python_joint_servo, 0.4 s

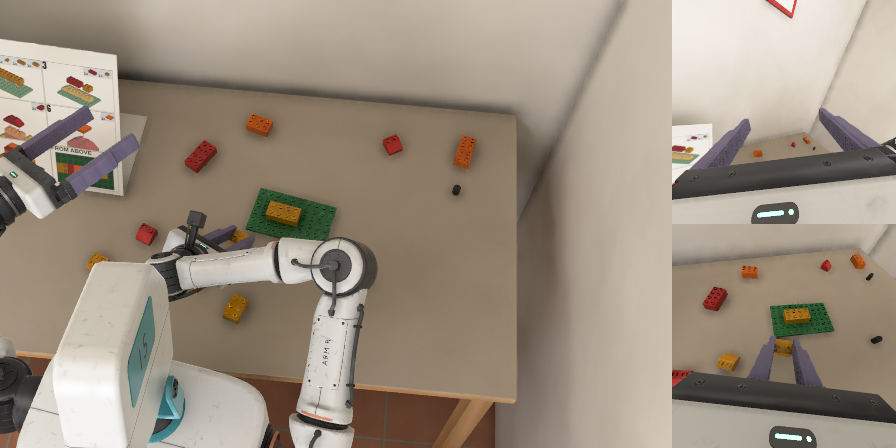R joints 114 -1 -104 109 -108 95 125, 465 8 66, 67 -21 -71, -30 -95 0, 30. L joints 70 51 -5 135 -108 83 60, 438 183 410, 86 -51 -7, -44 -80 41, 128. Torso joints 203. Base. Camera -165 -304 1520, 43 9 -90, 24 -97 2
right.servo_j([1.985, -0.010, -1.819, 1.895, -1.892, 1.659, 2.189])
right.gripper.move(0.030)
left.servo_j([1.224, 0.883, -0.086, 2.352, -1.889, 1.444, 1.039])
left.gripper.move(0.128)
torso.move(0.203)
base.move(0.000, 0.000, 0.000)

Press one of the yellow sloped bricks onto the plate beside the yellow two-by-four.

right.servo_j([2.015, 0.267, -1.833, 2.065, -2.050, 1.341, 1.776])
right.gripper.move(0.000)
left.servo_j([1.225, 0.883, -0.087, 2.352, -1.889, 1.445, 1.040])
